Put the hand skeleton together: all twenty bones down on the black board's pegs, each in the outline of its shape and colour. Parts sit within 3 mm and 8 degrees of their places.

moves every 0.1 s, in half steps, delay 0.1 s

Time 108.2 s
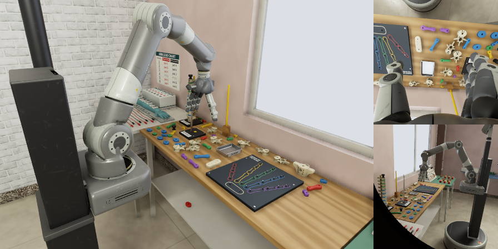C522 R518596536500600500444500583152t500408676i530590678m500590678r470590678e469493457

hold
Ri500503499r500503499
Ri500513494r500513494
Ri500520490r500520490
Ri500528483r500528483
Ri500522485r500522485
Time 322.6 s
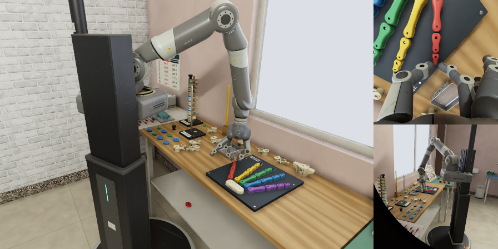C522 R559644515494599492407497536013t500481676i530614665m500517679r470614665e530487494

R534490613i500508494r500508494
R530498626i500506495r500505496e516532561
R526500630501500499500r500503497
R518500629506500497500
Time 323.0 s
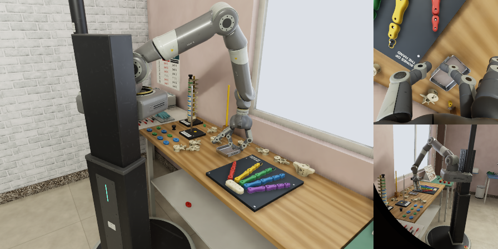C522 R566642540493599491407497536019t500478676i530624658m500520679r470624658e532493507

R510500629511498497500i500503497r500503497
R503500627516498493500r500503497
R496500626518500493500r500503497
R490500617518500493500r500503497
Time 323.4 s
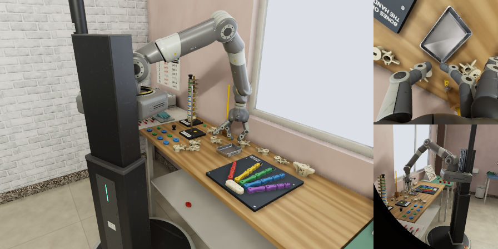C522 R568642569497600500406497535019t500478676i530622660m500520679r470621661e533498519

R487506603516500493500r500503497
R489518574513500496500r500503497
R493532544508500497500
R497534517r500503497
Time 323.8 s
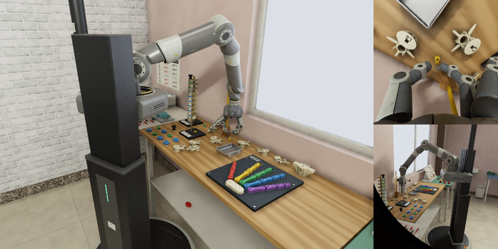C522 R566645589500600509406497535019t500478676i530622659m500520679r470618663e533503526

R500526503r500503497
R501512499r500503497
Rr500504496
hold
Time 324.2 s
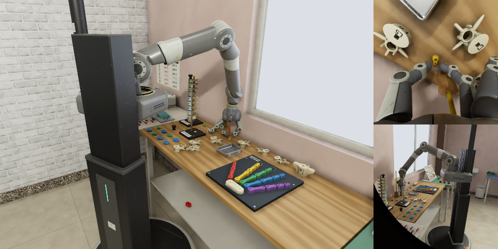C522 R566650590500599510406497535019t500478676i530622659m500520679r470616665e533505527

Rr500506495
R500502500
R500510500
R500520500r500505496
R499522499r500505496
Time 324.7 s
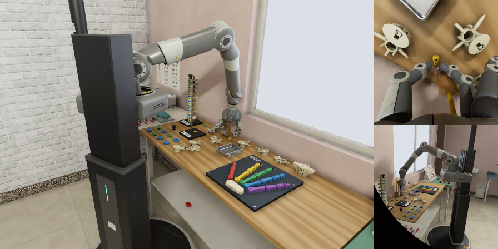C522 R566651590501599511406497535019t500478676i530622659m500520679r470618663e534507528

R500518500t500505500i500503497m500495500r500506494
R500510500t500506500m500494500
Rm500494500
Rt500506500i500503497m500494500
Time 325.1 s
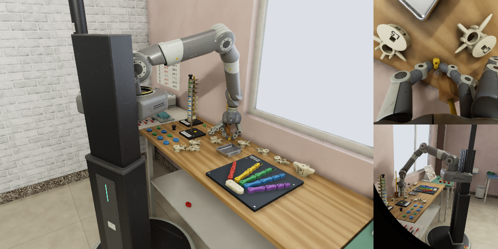C522 R566654590501599511406497535011t500481676i530622660m500516679r470620661e534508528

Rt500501499m500498499
Rt500503499i500502498m500495498r500504497
Ri500499500r500502498
Rt500504499i500499501m500494498r500500499
